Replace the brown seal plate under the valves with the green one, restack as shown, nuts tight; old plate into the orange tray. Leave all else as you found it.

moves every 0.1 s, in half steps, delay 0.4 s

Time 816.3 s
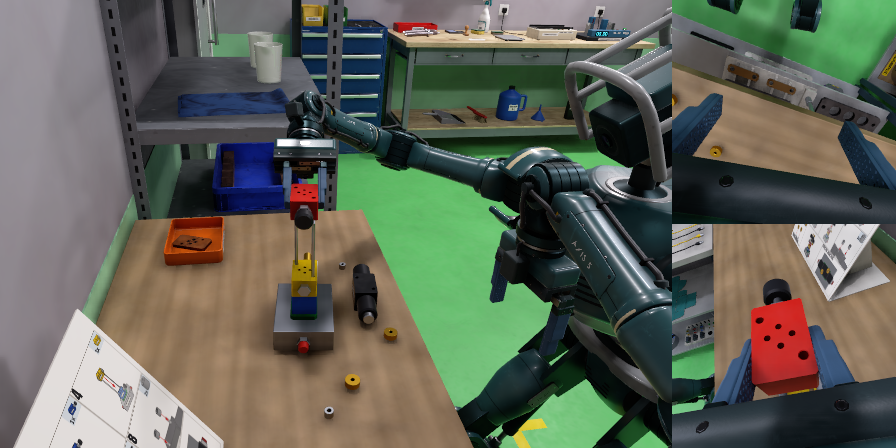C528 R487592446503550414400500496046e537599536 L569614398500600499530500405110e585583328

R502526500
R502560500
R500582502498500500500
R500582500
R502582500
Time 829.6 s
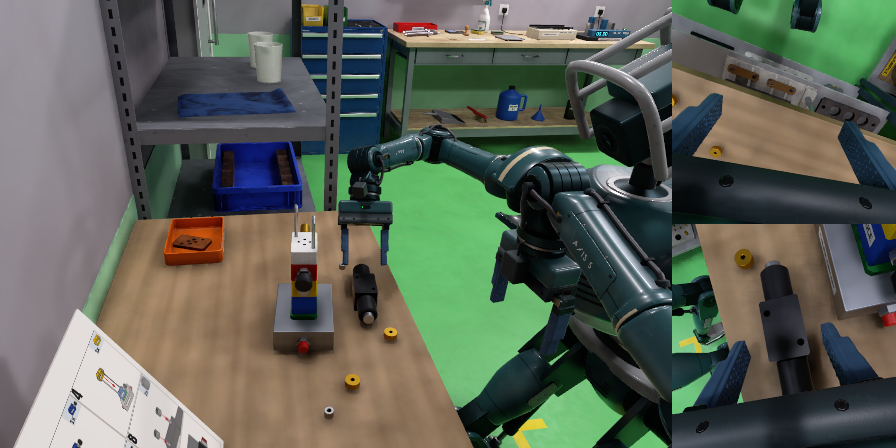C528 R517639474501582442400499497068e565604561 L569614398500600499530500405110e585583328

R501544482
R502556476
R502554476
R503544480
R502530488
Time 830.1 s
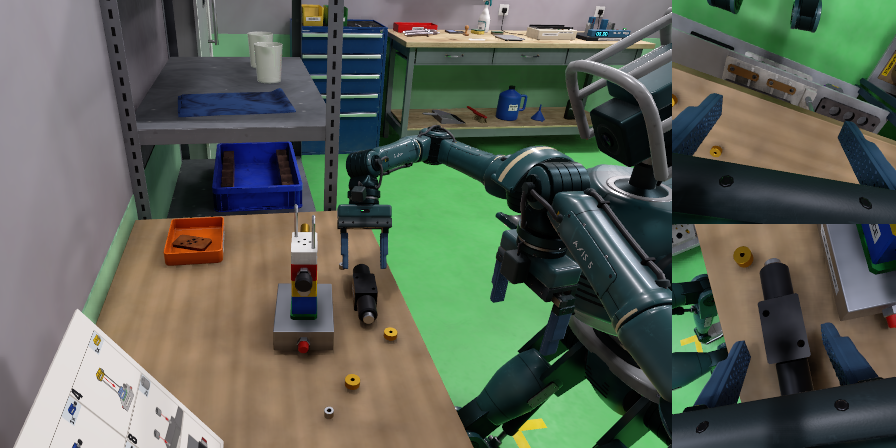C528 R517644472503582442400500496068e564605561 L569614398500600499530500405110e585583328

R501514494
hold
R500500500
R500500502500500500460
R500500502500500500460
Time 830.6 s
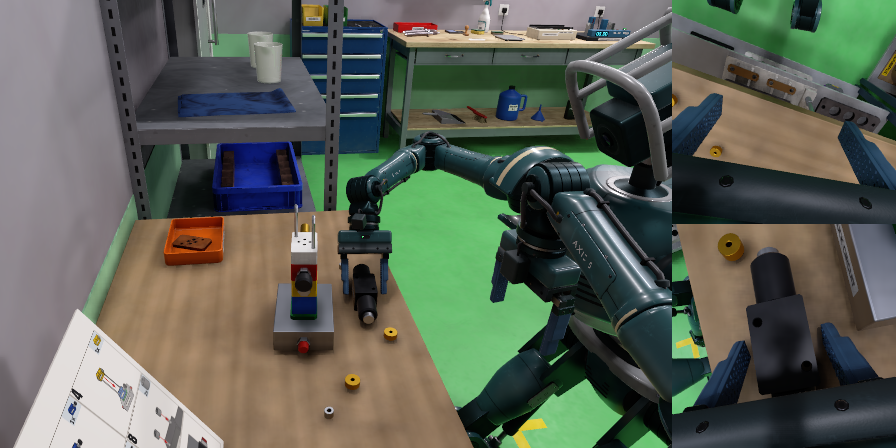C528 R517654467502582442400500496068e561608559 L569614398500600499530500405110e585583328

R500500500500500500460
R500500500500500500460
R500500500500500500460
R500500500500498500490
R500500500500498500490
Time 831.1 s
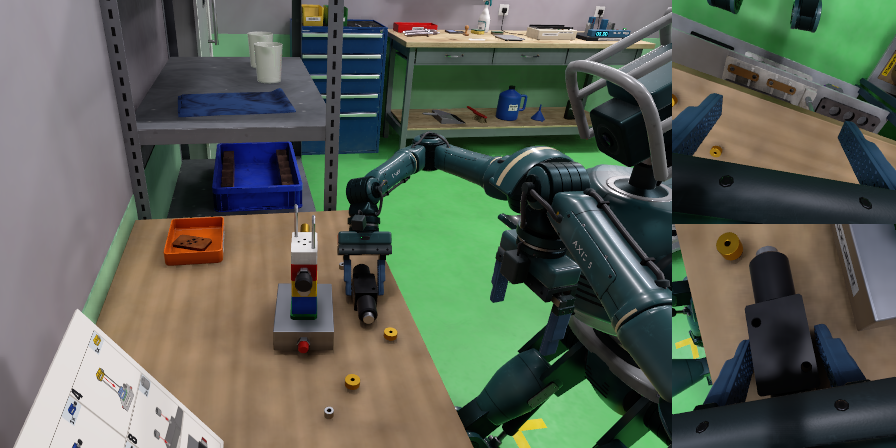C528 R517654467502582442400500496047e561608559 L569614398500600499530500405110e585583328

R500500500500500500490
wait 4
R500480500
R498456498
R491418492500500502500
R484392487e478478488
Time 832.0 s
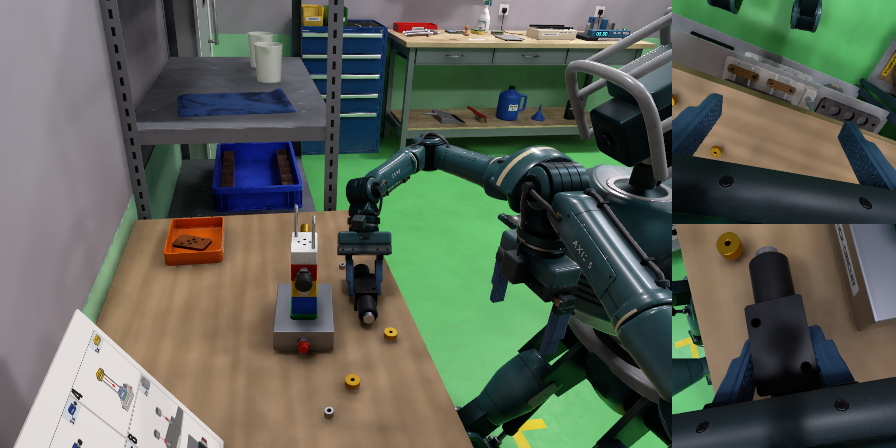C528 R517654467503582442400500496046e561608559 L569614398500600499530500405110e585583328

R476374486
R470374483
R469378481
R467386478
R465384476
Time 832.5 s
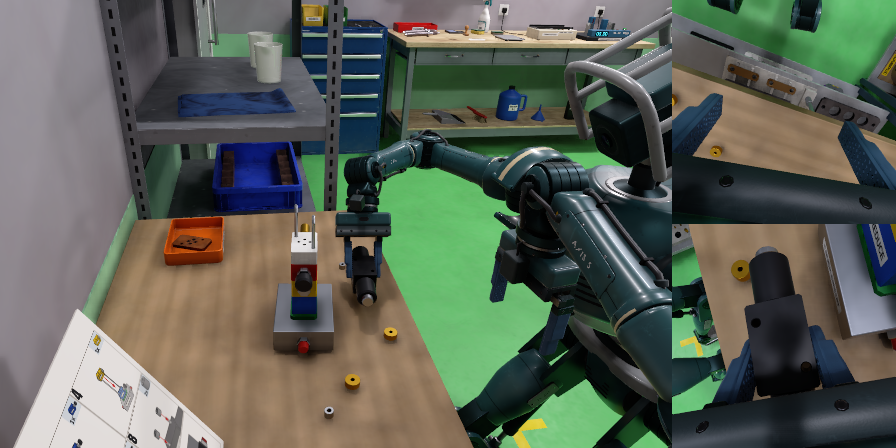C528 R514633465503583444400501496046e557605556 L569614398500600499530499405110e585583328

R465386476498502502500
R467388476
R469390477
R473398479
R478414484
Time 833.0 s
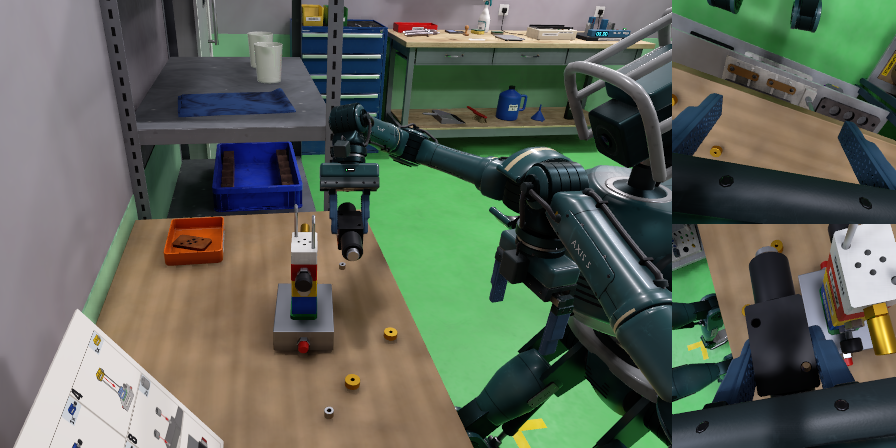C528 R506608460503583444400501496046e543599544 L569614398500600499530499405110e585583328

R489446492
R498474498
hold
hold
hold
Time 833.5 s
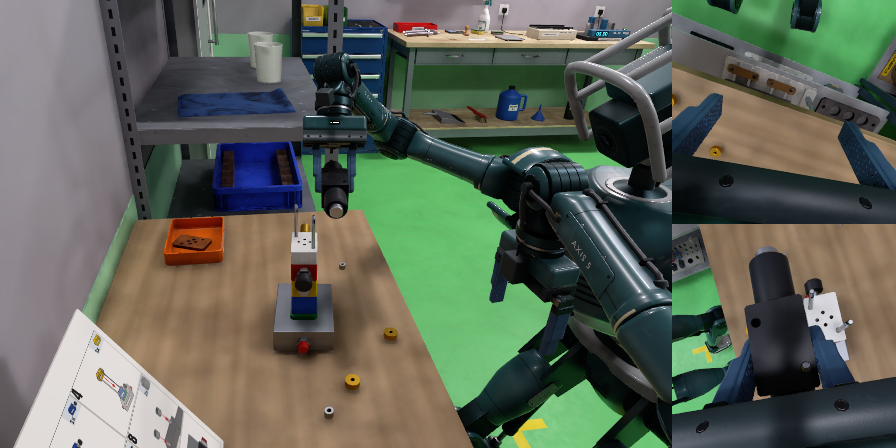C528 R500587455503583444400500496046e536589532 L569614398500600499530499405110e585583328

hold
hold
R504488503
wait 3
R482470487
R462456475e483470455
R449470463e482474448
R449500465498502502500e483490457
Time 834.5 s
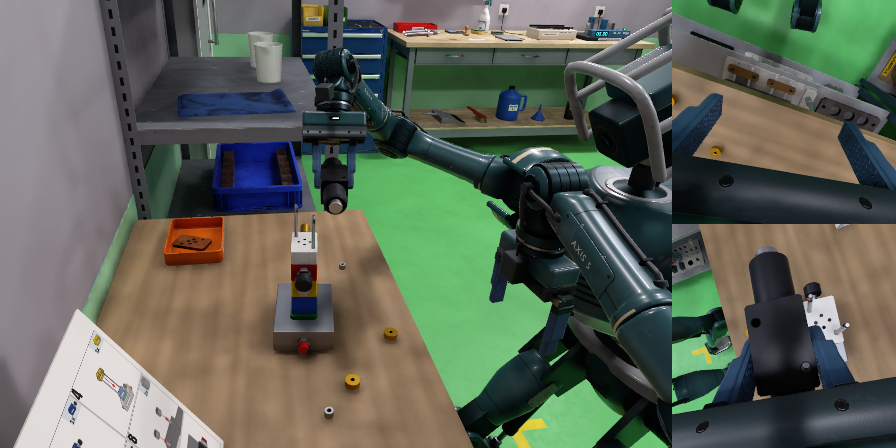C528 R500587456502582443400500496046e536589532 L569614398500600499530499405110e585583328

R462514475e490504474
R483514491e497508495
R498510500e499508504
R502506500e501508506
R502504500e503508507
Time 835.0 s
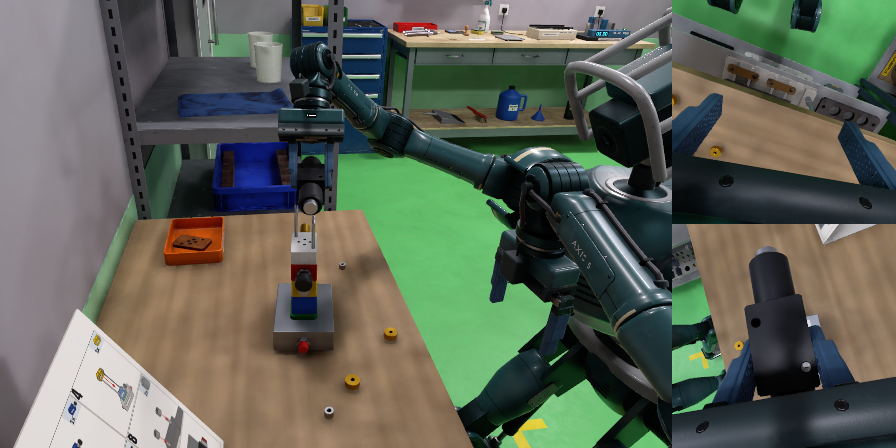C528 R488587447502582443400500497046e531586521 L569614398500600499530499405110e585583328

R504502503e503506507
R503502505e503506507
R502500502e501504504
Re503498505
hold
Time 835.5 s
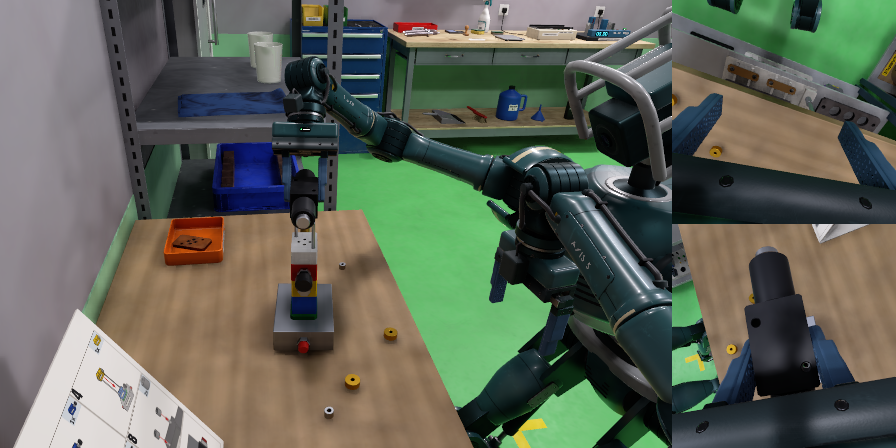C528 R488591447502582443400500497046e531588522 L569614398500600500530499405110e585583328

hold
hold
hold
hold
R504514503
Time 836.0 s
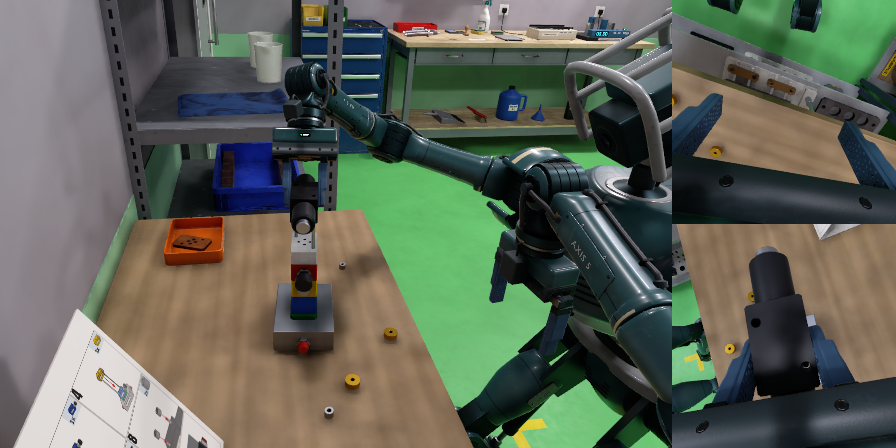C528 R487592447502582443400500497046e531589523 L569614398500600499530499405110e585583328

R504538503
R502552502498500500500
R502546502
R504530503
R502516502
R502502502
hold
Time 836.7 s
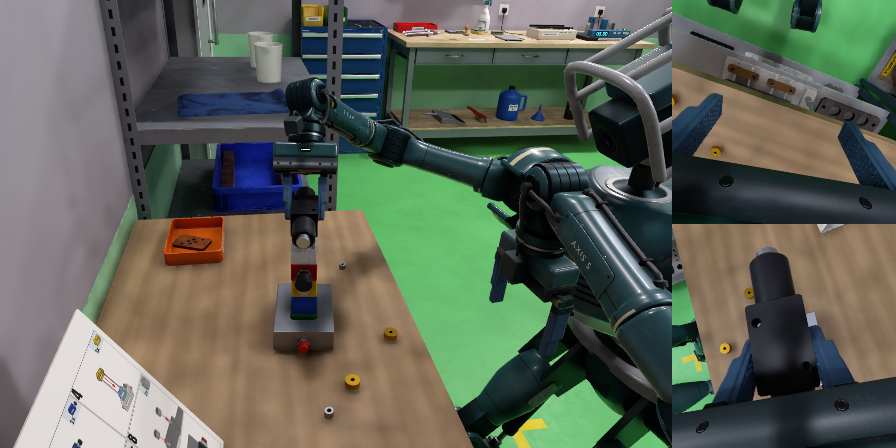C528 R487602447502582443400500497046e532595526 L569614398500600499530499405110e585583328

hold
R502492502
R502500500502498500522
hold
hold
hold
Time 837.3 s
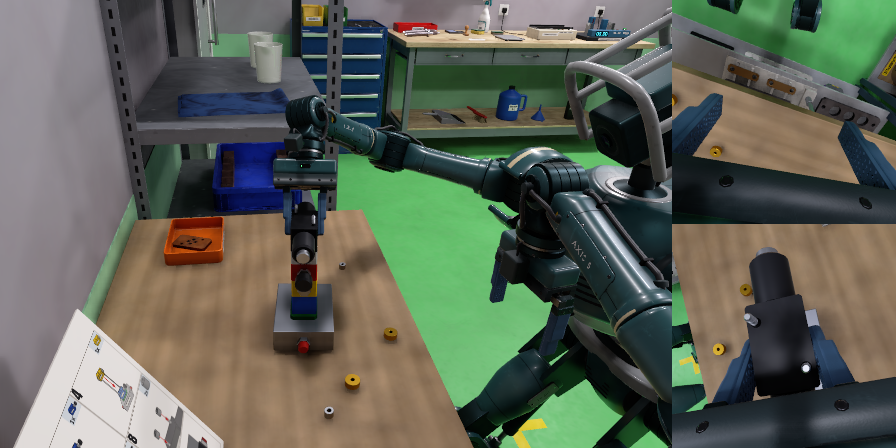C528 R487606447502581442400500497046e532597528 L569614398500600499530500405110e585583328

hold
hold
hold
R500500500
R500500500
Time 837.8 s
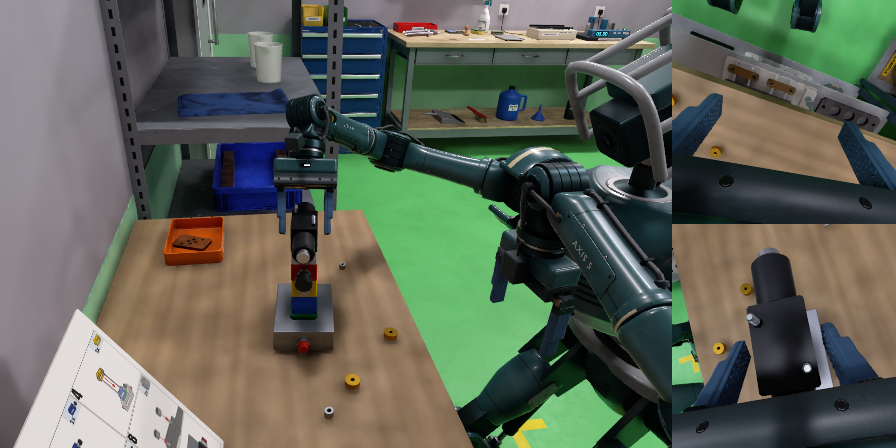C528 R488606447502582442400500496068e532597527 L569614398500600499530500405110e585583328

R498500500
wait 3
Re503490505
Re507474509
Re510464512
Re512464512
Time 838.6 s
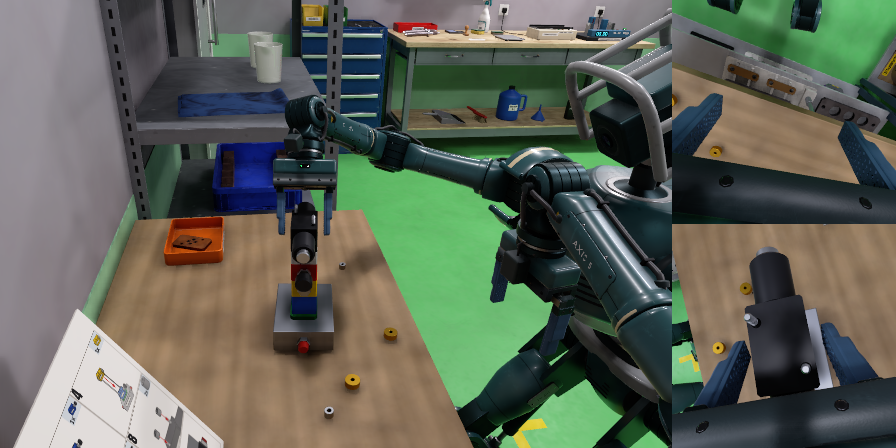C528 R487606447502582442400500496068e532597527 L569614398500600499530500405110e585583328

R500502502e511466510
Re511464508
Re513460506
Re513462504
Re512464502
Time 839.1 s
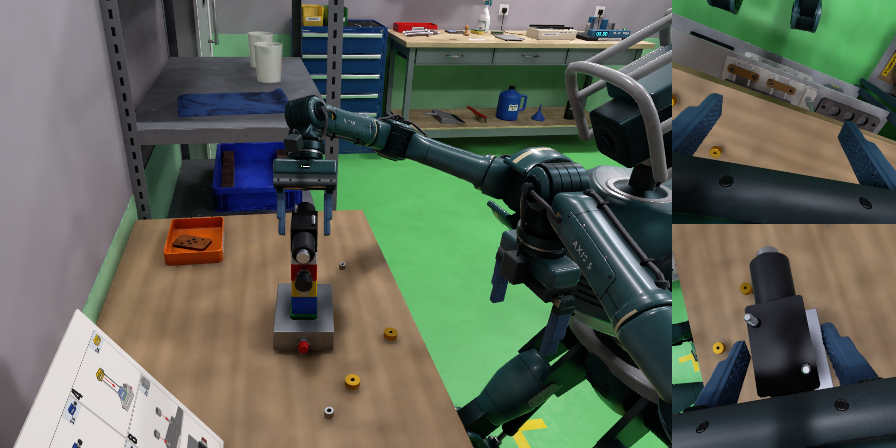C528 R487606447502582442400500496068e535588530 L569614398500600499530500405110e585583328

Re510466500
hold
hold
R502496502
R500476512502498498500
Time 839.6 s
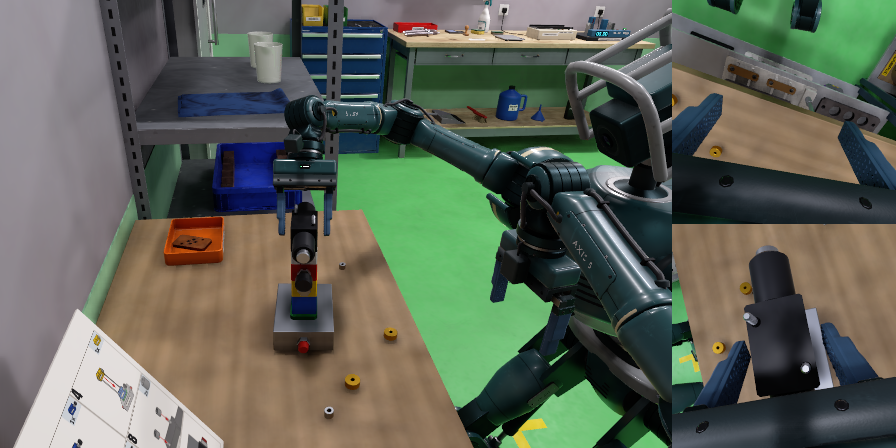C528 R487606447502582442400500496068e538579531 L569614398500600499530500405110e585583328

R501450518504494499500
R506436501508484501500
R513434474514476502500
R516444442518470503500
R519462422518466503500e481456393
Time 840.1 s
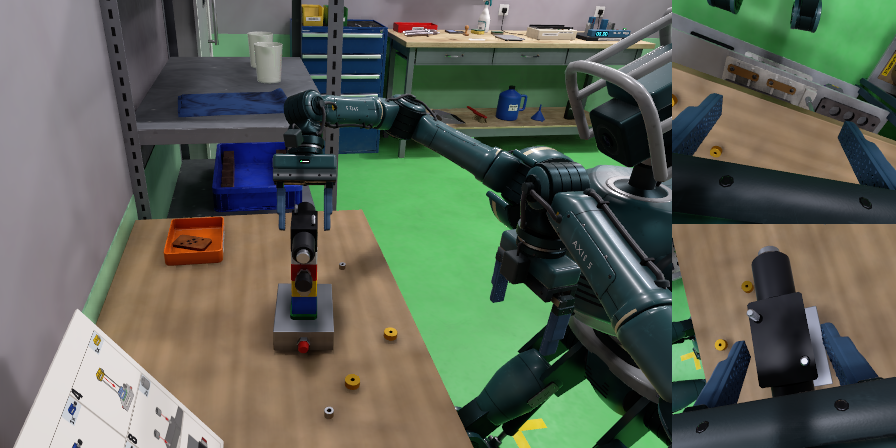C528 R487601449504582443400500494068e538576530 L569614398500600499530500405110e585583328

R521490410517466505500
R521516408517466507462
R520542414517466509500
R517556420517466509500
R516568428516466511500
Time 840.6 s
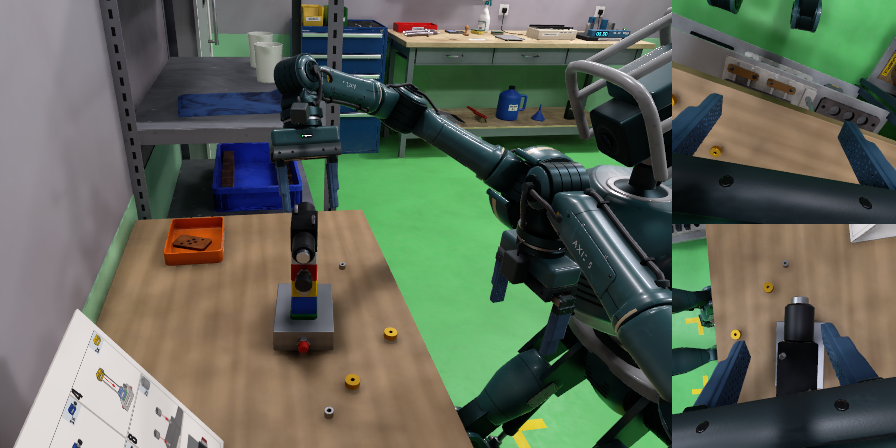C528 R492589434514590458406500467068e534566507 L569614398500600499530499405110e585583328

R513574433514466511500
R512580439514466513500
R510582443514466513500
R509586447512466514500
R508588451510466514500
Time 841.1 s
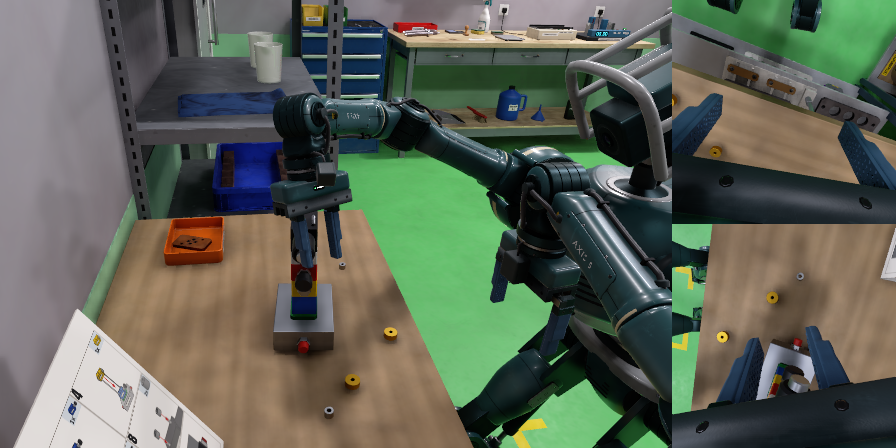C528 R497604413517596478421500439032e531570483 L569614398500600499530499405110e585583328

R508588455510466514500e509530449
R507592459510466516500
R504588464510468516500
R503580470508472515500
R501548482503482509500
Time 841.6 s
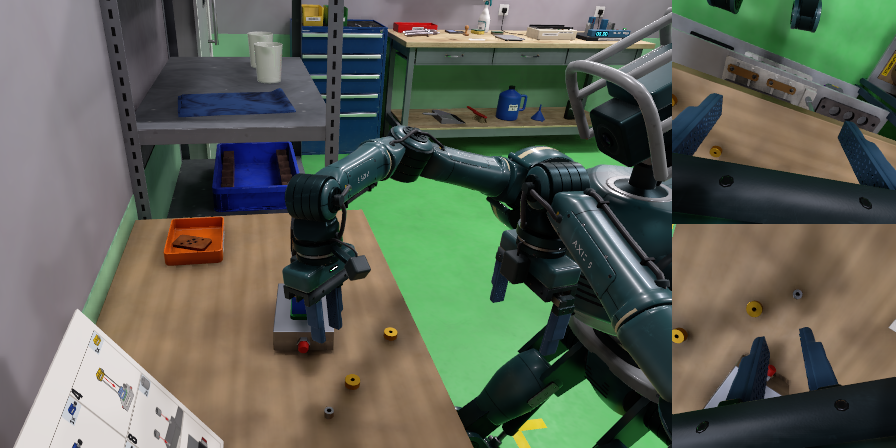C528 R499628399509599494444500417030e532579467 L569614398500600499530499405110e585583328

hold
hold
R500498500
R502502500
R502520500
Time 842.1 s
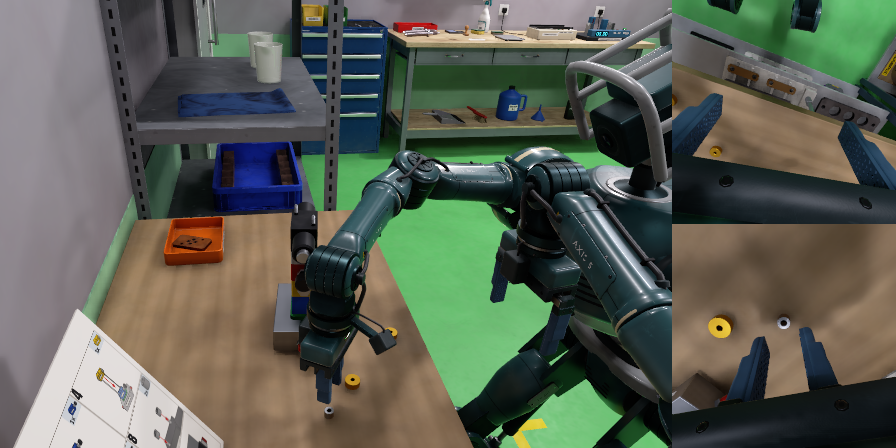C528 R499644393500600500462500408030e533585460 L569614398500600499530500405110e585583328

R502538500
R502548500
R502544500
R500536500
R500526500
R500514500
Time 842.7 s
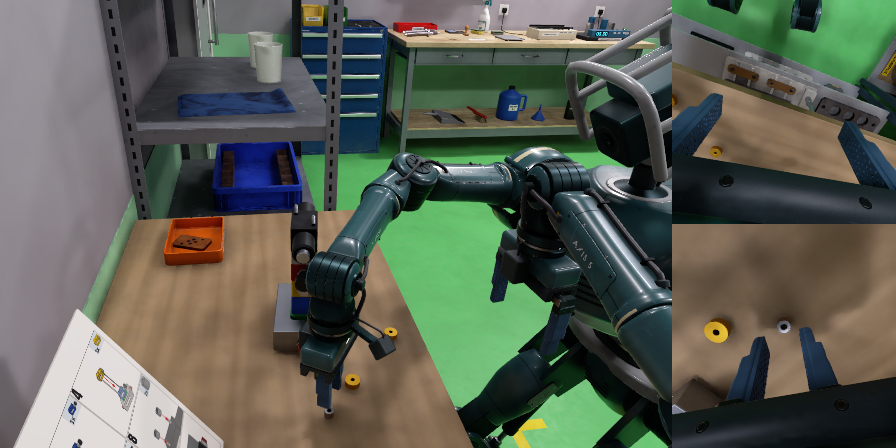C528 R500650393500600500461500408030e532588460 L569614398500600499530500405110e585583328

hold
hold
R500500500500500500470
hold
hold
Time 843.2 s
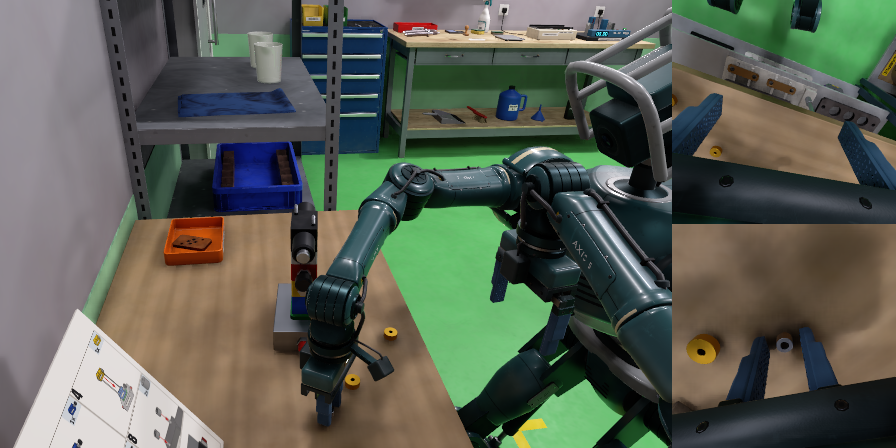C528 R500656393500600500461500408030e532591460 L569614398500600499530500405110e585583328

hold
hold
hold
hold
hold
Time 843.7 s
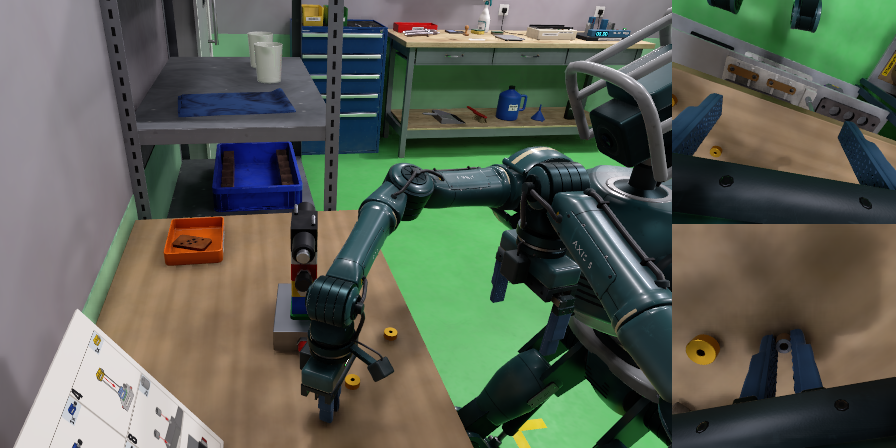C528 R500656393500600500461500408014e532591460 L569614398500600499530500405110e585583328

R500480500500498500500
R500458502500494500500
R497430506500488500500
R496410510500480500500
R495398515502476500500
R494398523502474500500
R491402531500474500500
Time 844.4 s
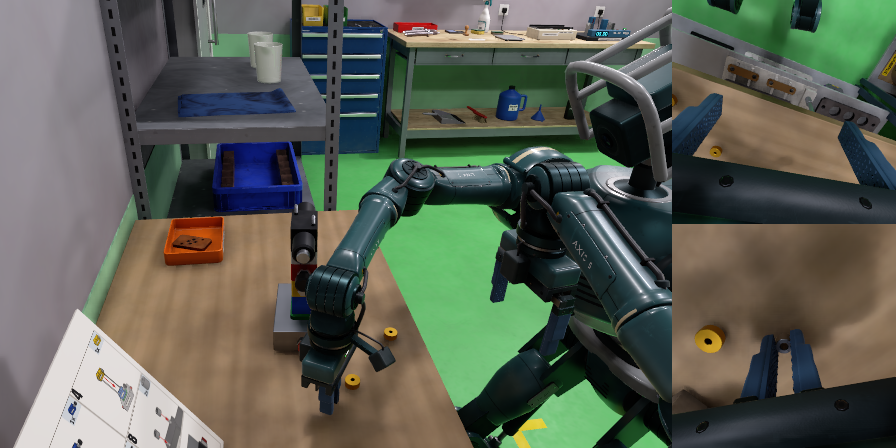C528 R500648394500600500466500406014e532587461 L569614398500600499530500405110e585583328

R488402536500474500500
R486406544500474500500e508452524
R486412550502474500500
R484416560502476500500
R481422566500476500500
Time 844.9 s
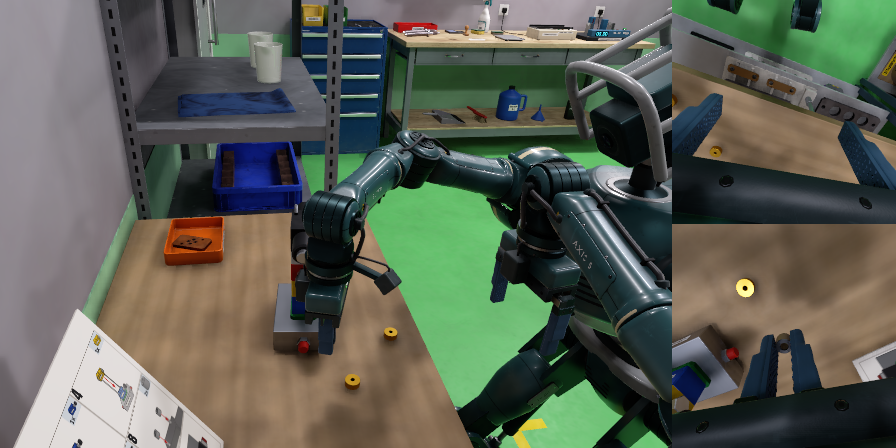C528 R498621400500600500489500401014e534575466 L569614398500600499530500405110e585583328

R477430575500474500500
R478438582500474498500
R477448587502474498500
R475456591502474500500
R474468595500474500500
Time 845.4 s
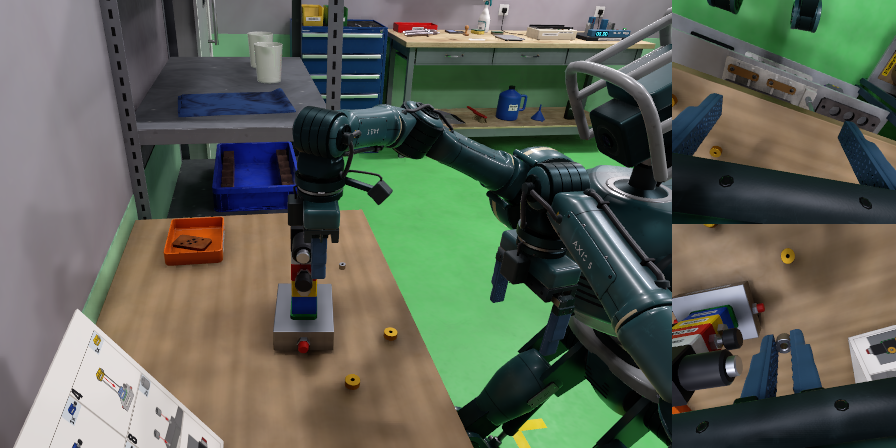C528 R493598419499600499515499401014e535565476 L569614398500600500530500405110e585583328

R474476597500476500500
R472486595502476500500
R476492583502478500500
R485496552
R495498517500496500500
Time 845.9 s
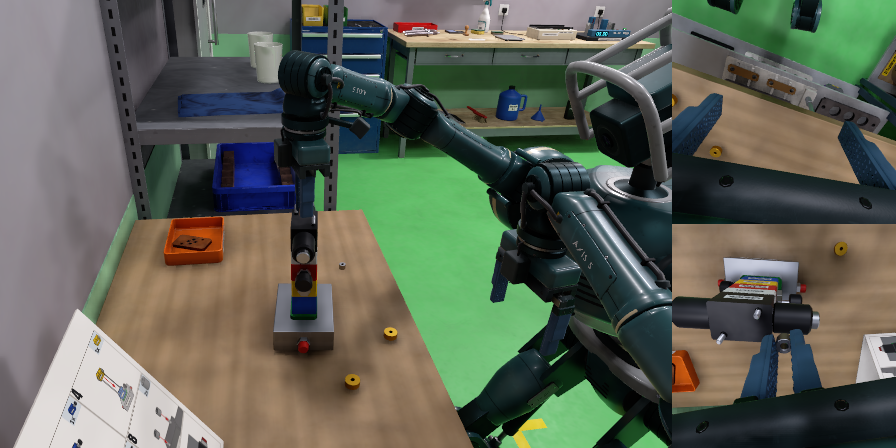C528 R486588444500600499538500407014e535563492 L569614398500600500530500405110e585583328

R500500500
hold
R500504500
R502514498
R504524499e500502514
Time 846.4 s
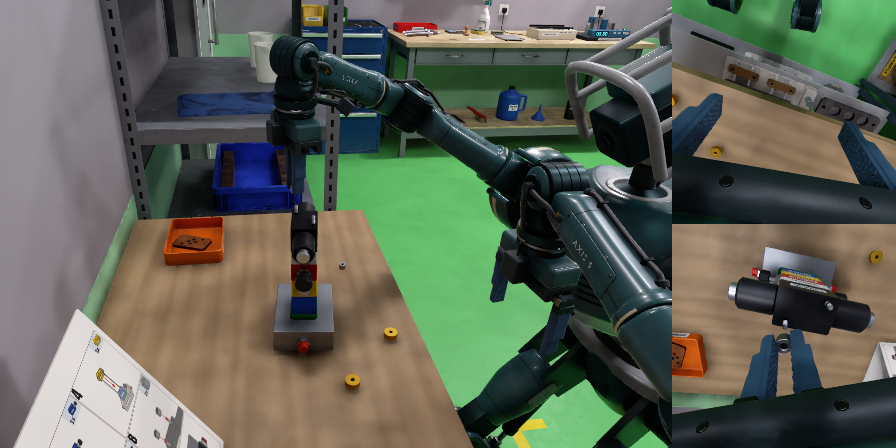C528 R484587453500600500546500411014e535563499 L569614398500600500530500405110e585583328

R502526500
R500520500
R500520500
R500520500
hold
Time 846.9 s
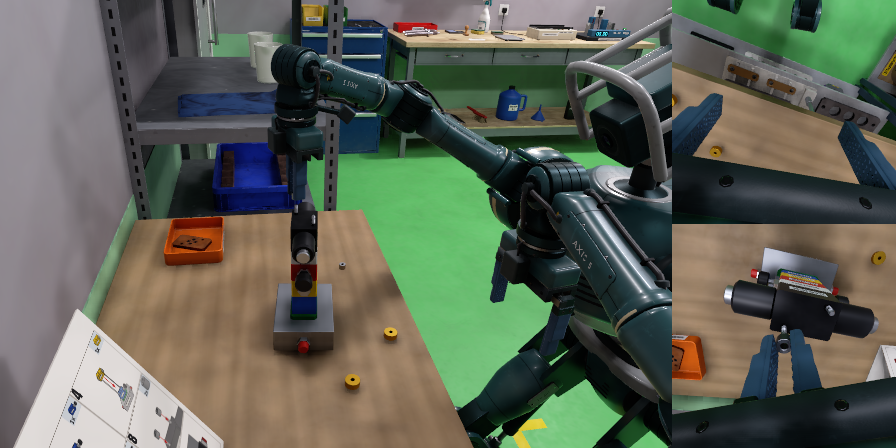C528 R484591453500600500545500411014e535564502 L569614398500600499530500405110e585583328

R500504500
hold
hold
R500508500
R500516500
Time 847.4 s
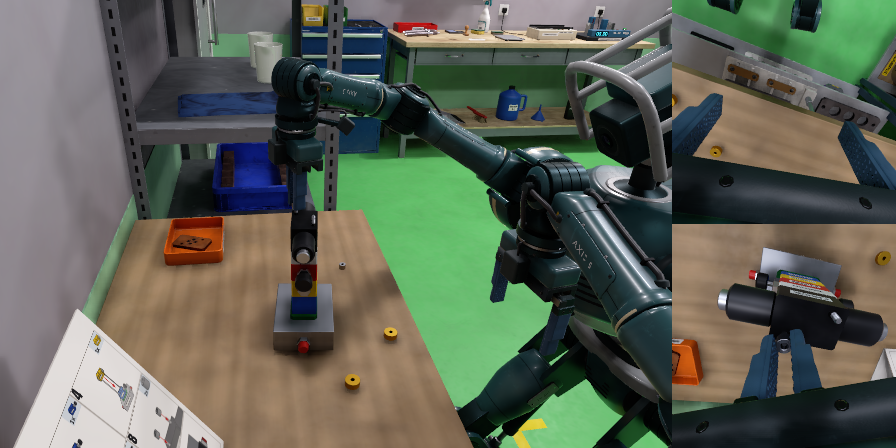C528 R484595453500600500545500411014e534565503 L569614398500600499530500405110e585583328

R500518500
R500514500
R500508500
hold
hold
R500504500
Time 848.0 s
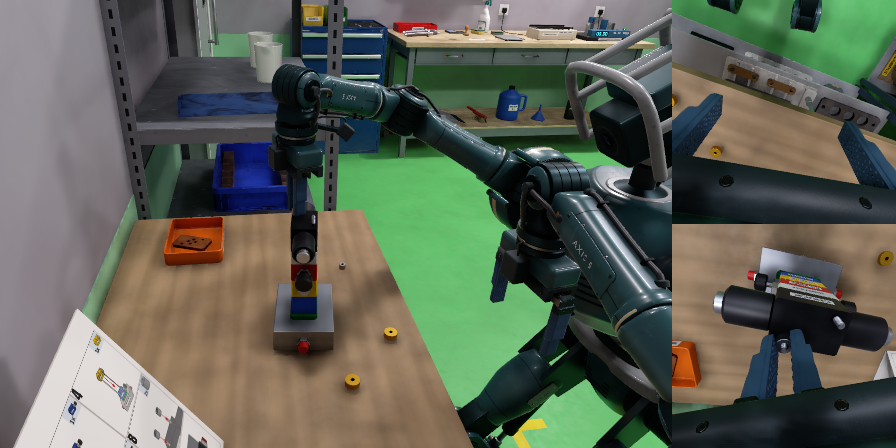C528 R484598453499600500545500411014e533567505 L569614398500600499530500405110e585583328

R500502500500500498516
hold
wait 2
R500494500
R500472500
R503450505
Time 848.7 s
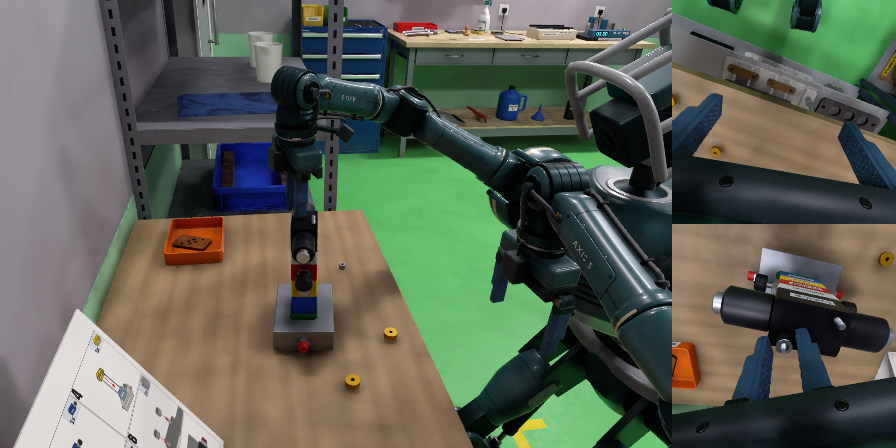C528 R484598453500600500545500411030e533567504 L569614398500600499530500405110e585583328

R511446520500498502500
R518458539500496500500
R528482562500496500500
R538508575500496500500
R539538580500494500500
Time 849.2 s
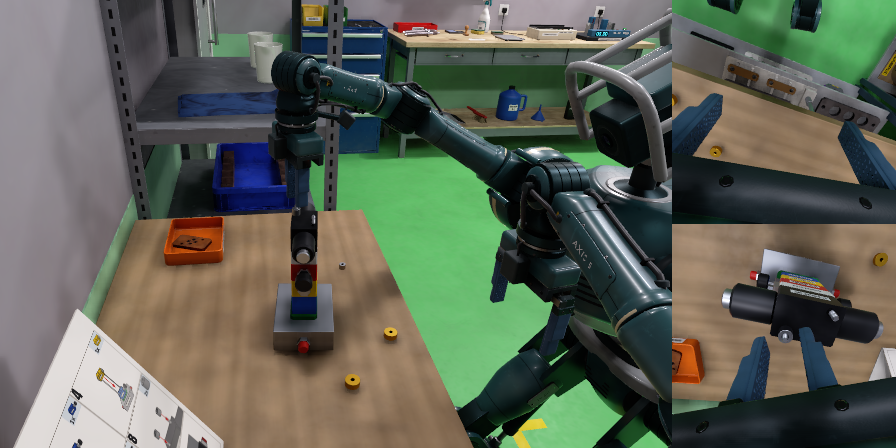C528 R485590455500600500546500411030e535564503 L569614398500600500530500405110e585583328

R538558577500494498500e526532598
R535574569500494498500
R533582560
R529588556500496498500
R526590553500494498500
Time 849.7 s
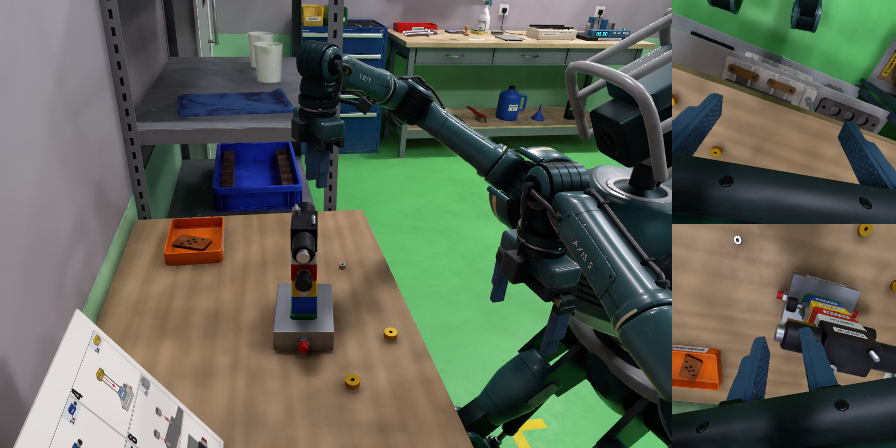C528 R494595474499600500550500413030e540568526 L569614398500600500530500405110e585583328

R524592549500494500500
R525596545500494500500e534544552
R523596542500494500500
R520596538500494500500
R517590533
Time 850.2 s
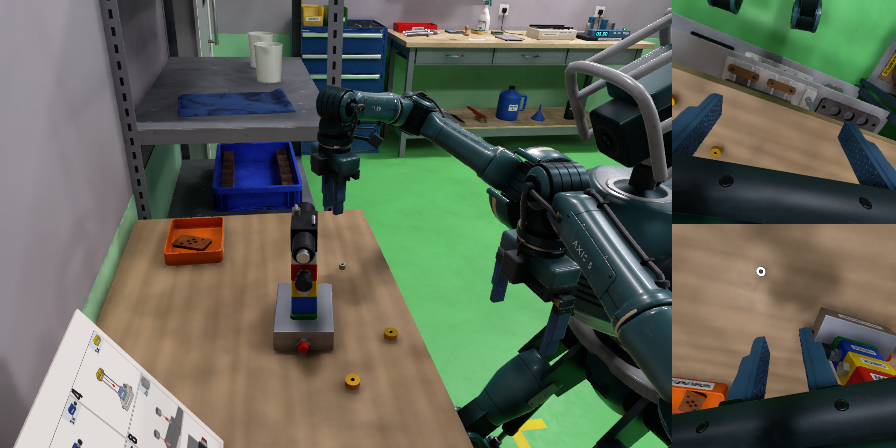C528 R501618489499600500554500416030e548582545 L569614398500600500530500405110e585583328

R512574524498496498500
R508544513
R503516505500500500500
R500500500
hold
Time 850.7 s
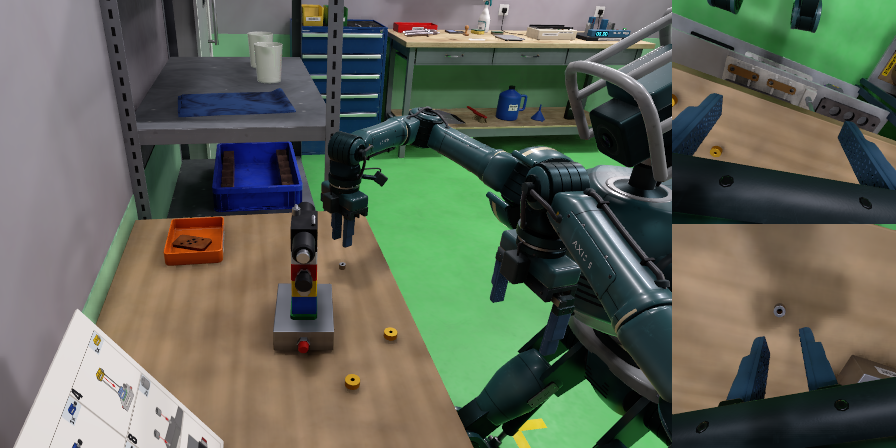C528 R506644498500600500558499419030e555592554 L569614398500600500530500405110e585583328

hold
hold
R500518502
R502538502
R502548502
R500544500
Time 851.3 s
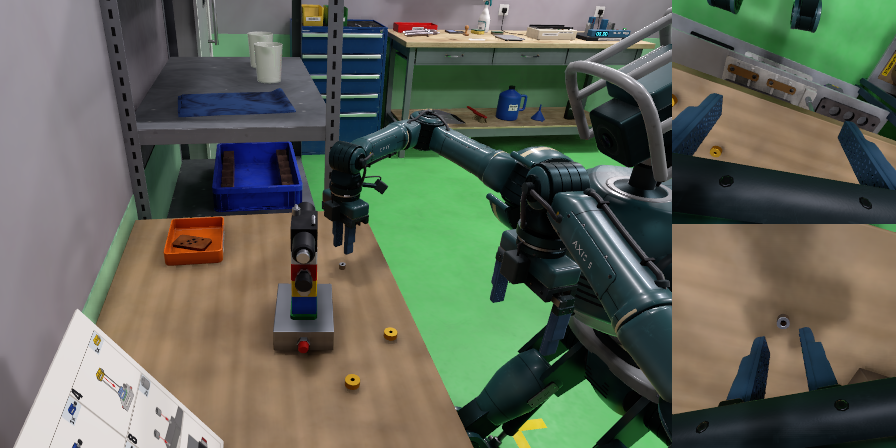C528 R506644498500600500558500418030e556593555 L569614398500600499530500405110e585583328

R500536500
R500526500
hold
R500504500
hold
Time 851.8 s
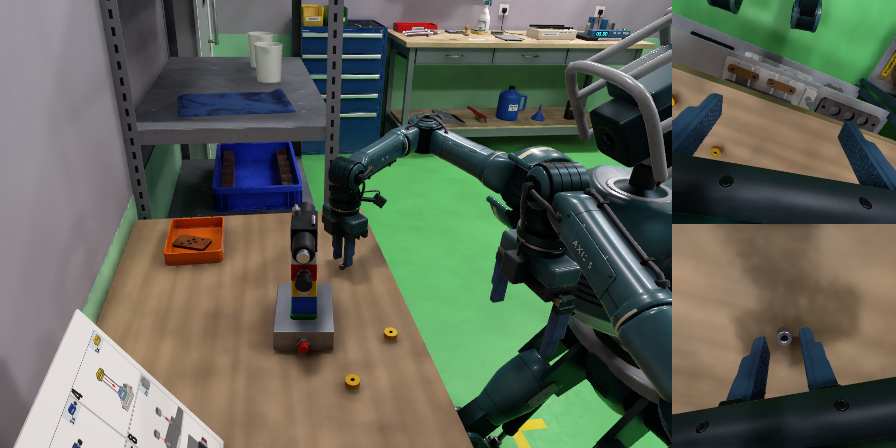C528 R506656499500600500558500418030e556595555 L569614398500600499530500405110e585583328

R500500500500500500470
hold
hold
hold
hold
hold
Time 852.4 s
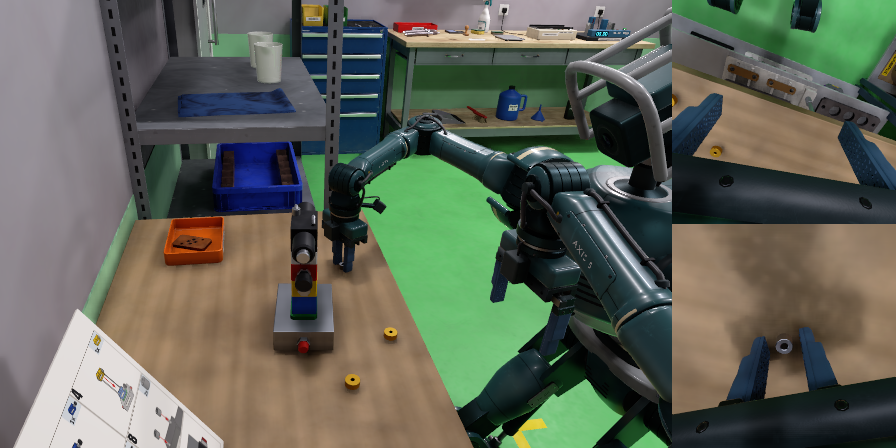C528 R506657499500600500558500418017e556596555 L569614398500600499530500405110e585583328

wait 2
R500478500
R500452500500498500500e504482501
R499424496
R495404491500498500500
R495394483
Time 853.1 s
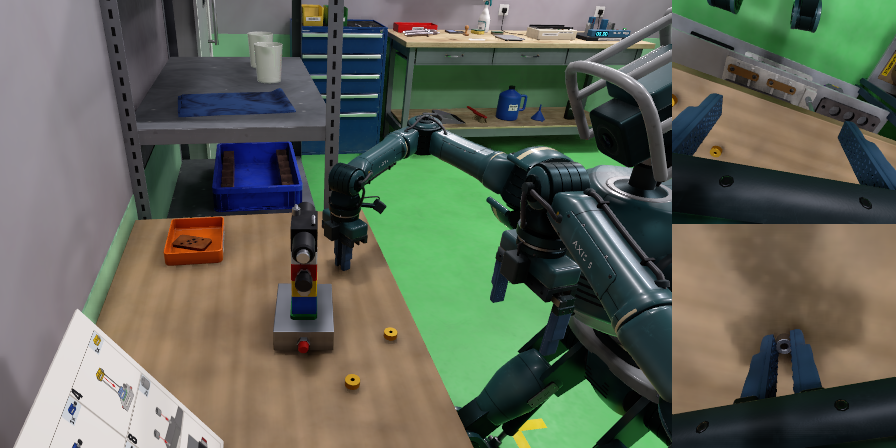C528 R506654499500600500558500418014e556595555 L569614398500600499530500405110e585583328

R492394474502498500500
R490398464502496500500
R487402455e469446456
R485408445500498500500
R482412436500498500500
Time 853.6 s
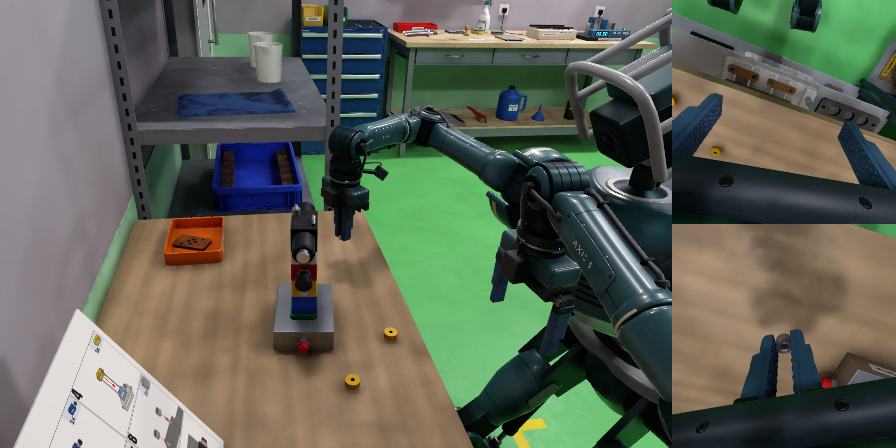C528 R505627494499600500560500420014e553588552 L569614398500600499530500405110e585583328

R480422428500496500500
R477428419
R476438413500498500500
R475444409500498500500
R473454406e478460401
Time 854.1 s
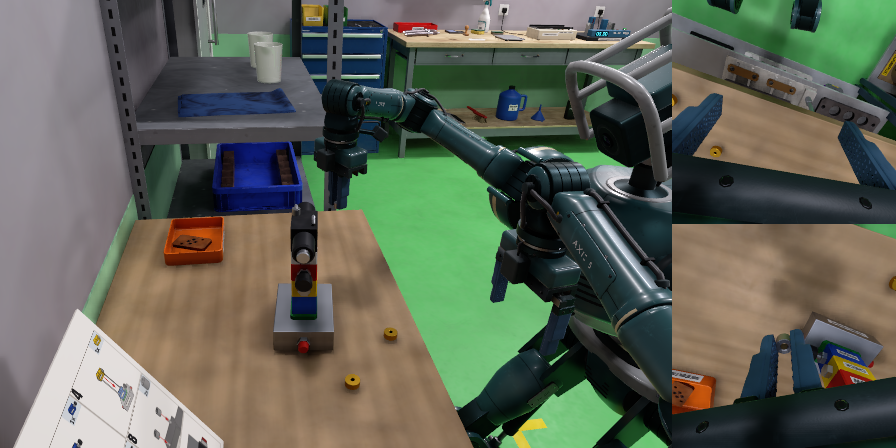C528 R501606480500600500562500421014e544574537 L569614398500600499530499405110e585583328

R474460402500498502500
R473464404500496502500
R476472413
R486488449
R495496483
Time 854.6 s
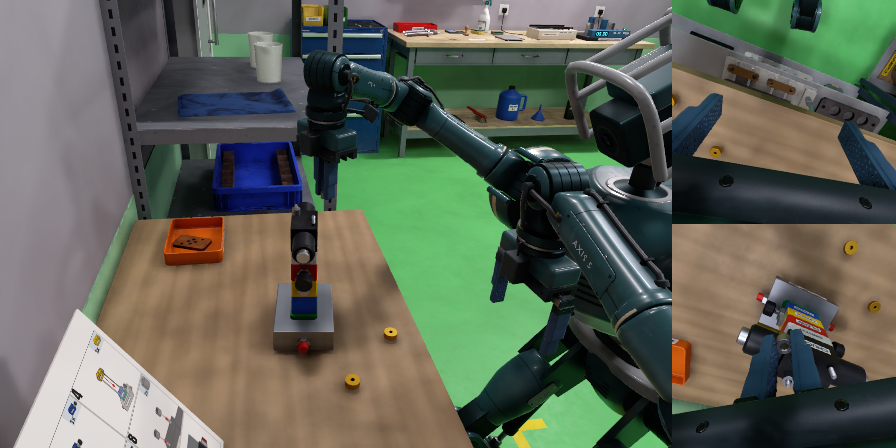C528 R495591455500600500563500423014e537563511 L569614398500600499530499405110e585583328

hold
hold
R500514500
R500526500
R500528502
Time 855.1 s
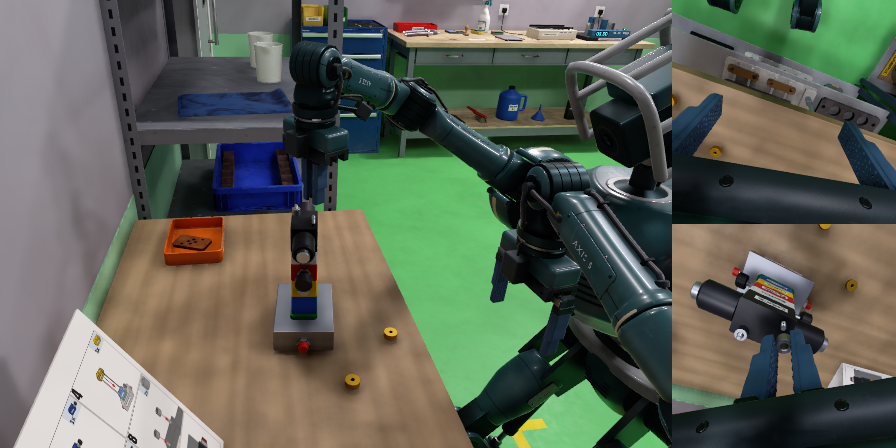C528 R492587443500600500564500423014e536561497 L569614398500600499530499405110e585583328

R500524502
R500522500
R500520500
R500512500
hold
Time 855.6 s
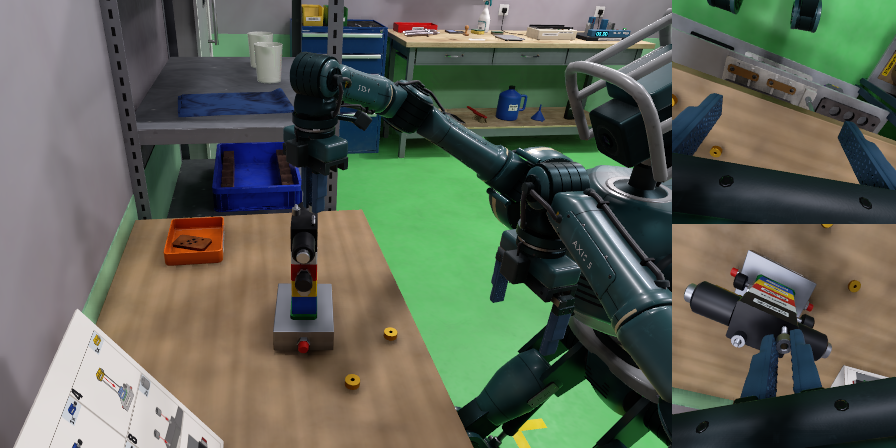C528 R492593443500600500564500423014e534564499 L569614398500600500530500405110e585583328

hold
R500508500
R500516500
R500518500
R500514500
R500510500
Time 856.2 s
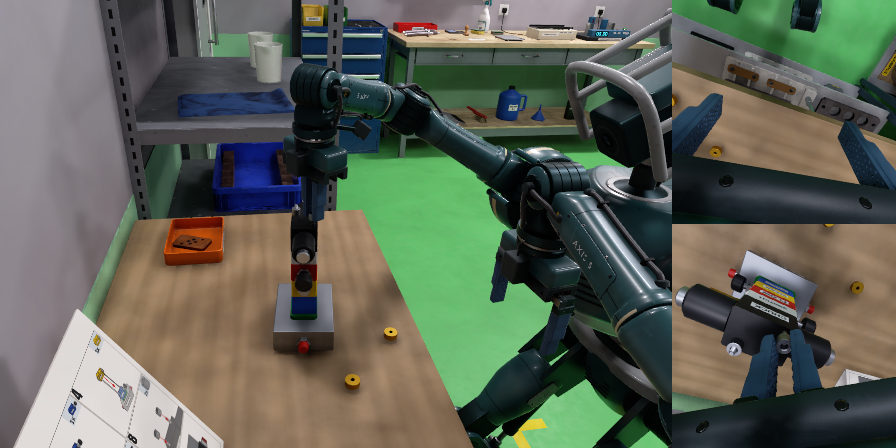C528 R492595443500600500564500423014e534565501 L569614398500600500530500405110e585583328

hold
hold
R500504500
R500502500500498500516
hold
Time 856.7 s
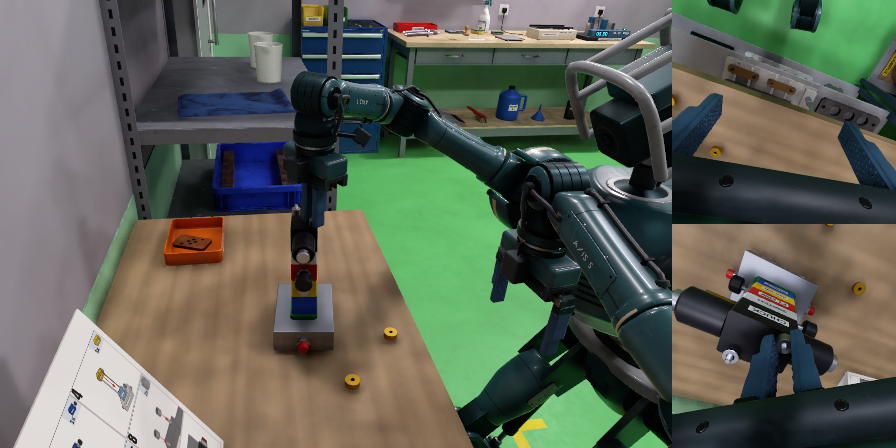C528 R492598443500600500564500423014e533566502 L569614398500600499530500405110e585583328

R498500500500500500500
hold
R500494500
R502474498
R506450491500496500500
R516444466500492500500
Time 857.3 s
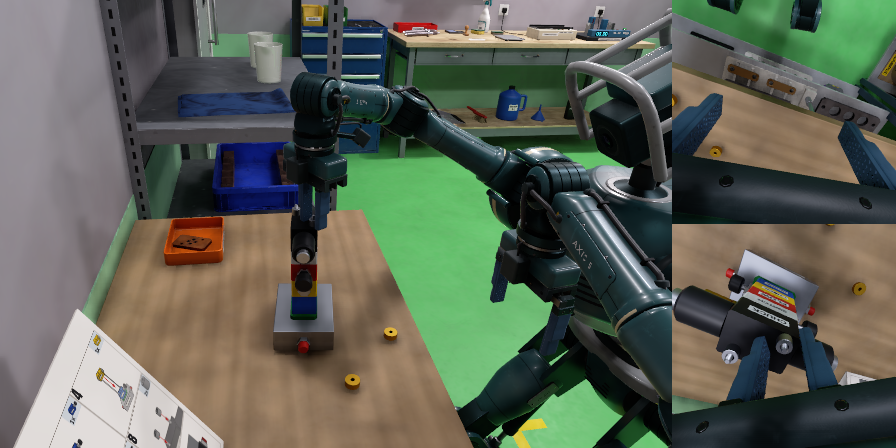C528 R491598443500600500564500424030e533566502 L569614398500600499530500405110e585583328

R528456442500488500500e513472445
R537488425500486500500e509482447
R539522421500484500506
R537556425500484500500
R534578433500484500500
